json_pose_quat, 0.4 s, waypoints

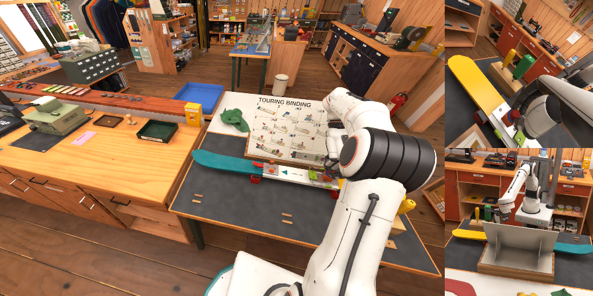R 593 -110 138, 1 -1 -100, -89 -46 0, 13, tips 12 49 175, 34 84 177, 8 82 176, -15 61 79, -31 60 72. Base. Camera 19 186 700, 66 25 -70, 36 -93 0
{"arm": {"position": [0.593, -0.110, 0.138], "rotation": [0.004, 0.853, -0.522, 0.007], "gripper": 0.013, "thumb": [0.012, 0.049, 0.175], "index": [0.034, 0.084, 0.177], "middle": [0.008, 0.082, 0.176], "ring": [-0.015, 0.061, 0.079], "little": [-0.031, 0.060, 0.072]}, "base": [0.000, 0.000, 0.000]}

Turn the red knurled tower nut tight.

{"arm": {"position": [0.593, -0.111, 0.138], "rotation": [0.000, 0.681, -0.732, 0.002], "gripper": 0.000, "thumb": [0.032, 0.083, 0.162], "index": [0.031, 0.069, 0.171], "middle": [0.008, 0.072, 0.171]}, "base": [0.000, 0.001, 0.000]}
